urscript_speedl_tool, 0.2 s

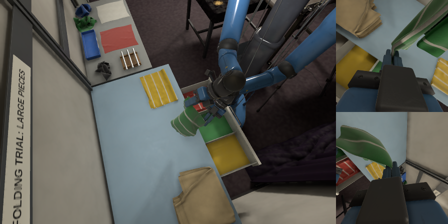R 70 644 327, -66 75 -1, -72 -63 -28, 6. L 173 840 304, -55 63 -55, -71 -2 70, 10. Base. Camera 1826, -4 91 41, 100 4 0

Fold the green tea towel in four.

speedl(in_tool([-0.076, 0.020, 0.042, 0.01, 0.03, -0.01]), a=5) # right
rq_move(255) # right
speedl(in_tool([0.016, 0.028, 0.007, -0.49, -0.06, 0.43]), a=5) # left
rq_move(239) # left
set_base([0.000, 0.000, 0.00])
